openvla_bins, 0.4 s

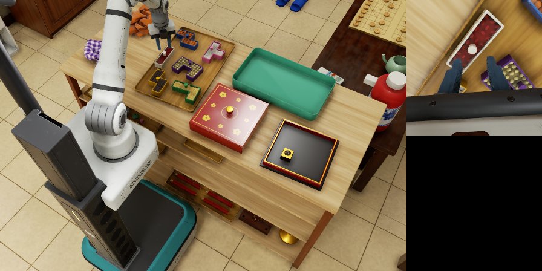R -177 -406 1745, 2 56 83, 96 -25 14, 36. Base. Camera 1314, -2 -56 -83

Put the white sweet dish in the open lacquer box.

124 127 137 129 128 125 83 128 128 128
